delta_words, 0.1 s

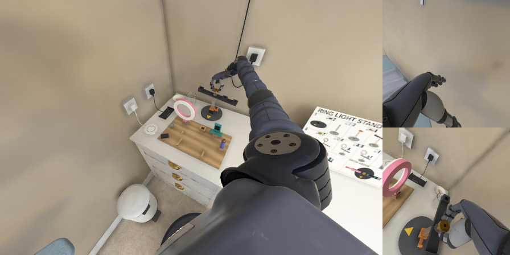R 166 485 750, -2 100 1, -78 -2 62, 24, tips 15 27 124, 24 66 125, 6 65 125, -10 43 56, -22 42 51. L -625 275 -131, -35 62 70, 89 0 45, 96, tips 15 12 123, 21 -106 124, 4 -106 125, -13 -107 122, -28 -104 102. Base. Head -42 49. Camera 704, 0 76 65, 100 0 0

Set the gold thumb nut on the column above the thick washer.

R right 0 close 15t501513496i499492498m500494498r500500500l500500500 L right 0t500500500 B500500500
